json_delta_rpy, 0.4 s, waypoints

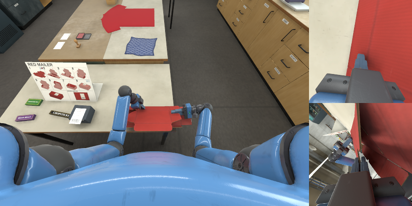R 424 -130 872, -5 98 -21, -53 -20 -82, 7. L 476 86 853, 2 -37 -93, -100 -1 -2, 0. Base. Head 0 60. Camera 94 0 1584, 50 0 -87, 0 -100 0

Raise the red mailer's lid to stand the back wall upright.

{"right": {"position": {"x": -5.1, "y": -1.5, "z": -9.2}, "rotation": {"roll": -2.1, "pitch": -3.1, "yaw": 0.9}, "grip": 0.27}, "left": {"position": {"x": -7.0, "y": 0.9, "z": -19.2}, "rotation": {"roll": 0.5, "pitch": 1.3, "yaw": -0.1}}, "base": {"forward": -0.3, "left": -0.6, "turn_left": 0.0}, "head": {"pan": -0.2, "tilt": 0.0}}
